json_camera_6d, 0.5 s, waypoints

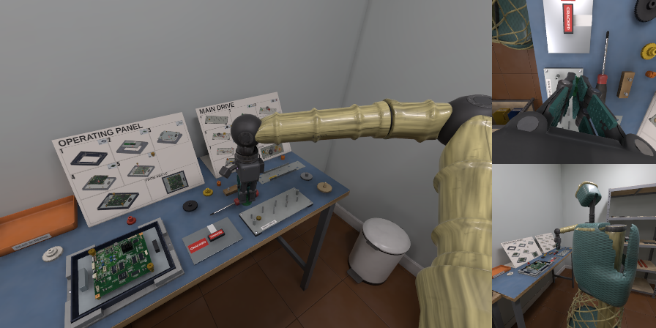R 1 102 708, -1 81 59, -28 -56 78, 7. Base. Head -20 35. Camera 605, 0 -81 -58
{"arm": {"position": [0.001, 0.102, 0.708], "rotation": [-0.961, 0.155, -0.229, -0.277, -0.564, 0.778], "gripper": 0.007}, "base": [0.000, 0.000, 0.000], "head": [-0.341, 0.619]}

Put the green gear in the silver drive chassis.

{"arm": {"position": [0.020, 0.128, 0.720], "rotation": [-0.965, 0.152, -0.214, -0.262, -0.565, 0.782], "gripper": 0.000}, "base": [0.000, 0.000, -0.001], "head": [-0.341, 0.619]}
